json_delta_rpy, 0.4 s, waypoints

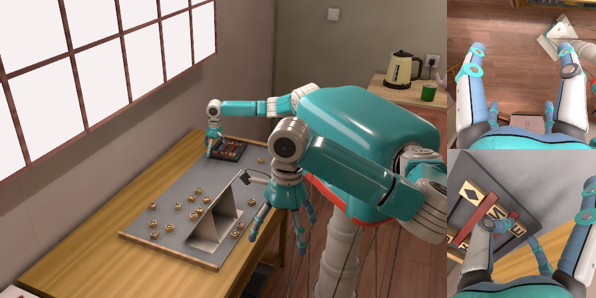R 216 -728 55, 2 -1 -100, 75 -67 2, 33, tips 0 -23 123, 96 0 108, 0 23 123, -98 0 106. L 464 318 462, 0 0 -100, 0 -100 0, 126, tips 0 73 123, 73 0 123, 0 -73 123, -73 0 123. Base. Camera 835 902 1043, -33 -81 -49, -92 39 -2

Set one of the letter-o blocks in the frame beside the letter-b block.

{"right": {"position": {"x": 100.1, "y": 122.1, "z": 2.6}, "rotation": {"roll": 0.0, "pitch": 0.6, "yaw": 13.0}, "thumb": {"thumb_x": 0.0, "thumb_y": 0.0, "thumb_z": 0.3}, "index": {"index_x": 2.1, "index_y": 0.0, "index_z": -2.0}, "middle": {"middle_x": 0.0, "middle_y": 0.6, "middle_z": 0.1}, "ring": {"ring_x": 0.3, "ring_y": 0.0, "ring_z": 0.4}}, "left": {"position": {"x": 0.1, "y": 0.0, "z": 0.0}}}
